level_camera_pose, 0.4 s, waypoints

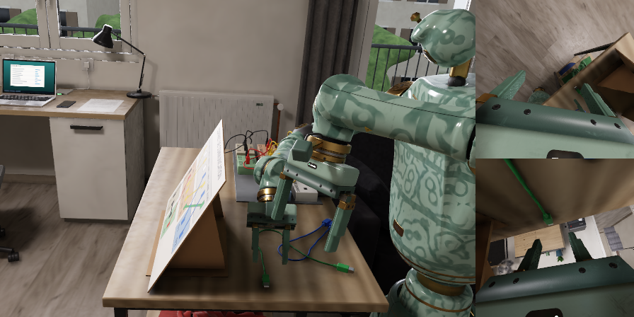R 101 522 766, -3 63 -77, 100 -1 -5, 53. L 128 345 596, -19 97 -16, -62 1 79, 110. Base. Camera 582, 2 36 93, 100 -6 0
R525631442497563423600499495053 L532586399481597484438501579110 B500500500

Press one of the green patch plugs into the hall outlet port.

R524642441500563423600499499024
